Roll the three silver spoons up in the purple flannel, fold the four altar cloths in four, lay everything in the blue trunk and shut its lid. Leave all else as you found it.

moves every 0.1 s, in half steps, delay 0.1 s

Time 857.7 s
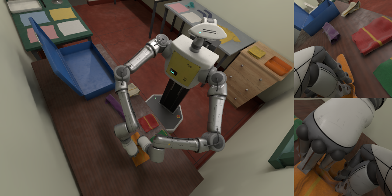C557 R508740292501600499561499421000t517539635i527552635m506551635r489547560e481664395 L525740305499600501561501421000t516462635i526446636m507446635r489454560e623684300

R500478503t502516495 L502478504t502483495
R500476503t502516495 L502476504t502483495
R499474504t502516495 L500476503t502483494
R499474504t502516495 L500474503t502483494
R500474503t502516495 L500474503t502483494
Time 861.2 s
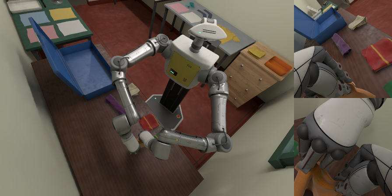C557 R507712293501600499561499421000t517539635i527552635m506551635r489547560e475648398 L524712306499600501561501421000t517461635i526446636m507446635r489454560e623671296

R492474517t502516495 L494476518t502483495
R492474517t502516495 L495474516t502483495
R493476515t502516495e495482506 L495474516t502483494
R493474515t502516495e495484506 L495474516t502483494
R493474515t502516495 L495476516t502483494
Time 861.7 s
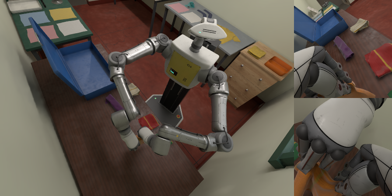C557 R505706296501600499561499421000t517539635i527552635m506551635r489547560e473643401 L523706309499600501561501421000t517461635i526446636m507445636r489454560e622667296

R496482512t502516495 L496484512t502483495
Rt502516495 Lt502483495
Rt502516495 Lt502483495
Rt502516495 Lt502483494
Rt502516495 Lt502483494
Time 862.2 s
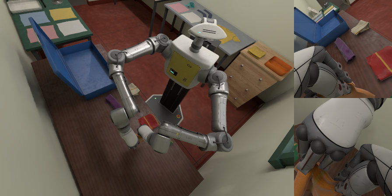C557 R505704297501600499561499421000t517539635i527552635m506551635r489547560e472642402 L522704310499600501561501421000t517461635i526446636m507445636r489454560e621667296

Rt502516495 Lt502483494
Rt502516495 Lt502483495
Rt502516495 Lt502483495
Rt502516495 Lt502483495 B497500498
Rt502516495 Lt502483494 B487500491
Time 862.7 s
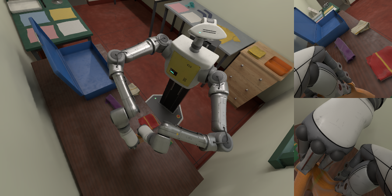C557 R505704297501600499561499421000t517539635i526552635m506551635r489547560e472642403 L522704310499600501561501421000t517461635i526446636m507445636r489454560e621667296

R499498504499500502500t502516495 Lt502483494 B472500482
Rt502516495 Lt502483494 B457499473
R504488514499500502500t502516495 Lt502483494 B447499467
Rt502516495 Lt502483495 B441500462
Rt502516495 Lt502483495 B438500460
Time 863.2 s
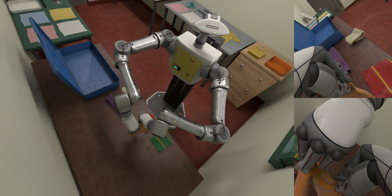C557 R505703326500600499553499415000t517539635i527552635m506551635r489547560e483641433 L524704337499600501552501415000t517461635i526446636m507446635r489454560e621667311

Rt502516495 Lt502483495 B440500462
Rt502516495 Lt502483494 B447500466
Rt502516495 Lt502483494 B457500472
Rt502516495 Lt502483494 B470500480
Rt502516495 Lt502483494 B485500490
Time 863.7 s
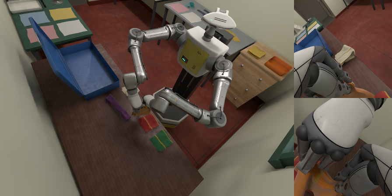C557 R510703356500600499543499410000t517539635i527552635m506551635r489547560e499642465 L530704365499600501543501410000t517461635i526446636m507445635r489454560e622667329

Rt502516495 Lt502483495
Rt502516495 Lt502483495
Rt502516495 Lt502483495
Rt502516495 Lt502483494
Rt502516495 Lt502483494
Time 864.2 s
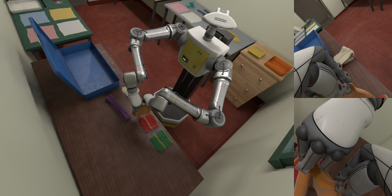C557 R509704357500600499542499409000t517539635i527552635m506551635r489547560e500642466 L529704365500600501542501409000t517461635i526446636m507445636r489454560e622667330

Rt502516495 Lt502483494
Rt502516495 Lt502483495
Rt502516495 Lt502483495
Rt502516495 Lt502483495
Rt502516495 Lt502483494
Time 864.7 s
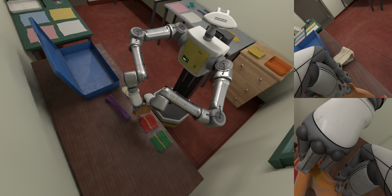C557 R509704357500600499542499409000t517539635i527552635m506551635r489547560e500642466 L529704366500600501542501409000t517461636i526446636m507445636r489454560e622667330

Rt502516495 Lt502483494
Rt502516495 Lt502483494
R500498503t502516495 Lt502483494
R501498506t502516495 L499498504t502483495
R494498521500496500500t502516495 L491498524500496500500t502483495
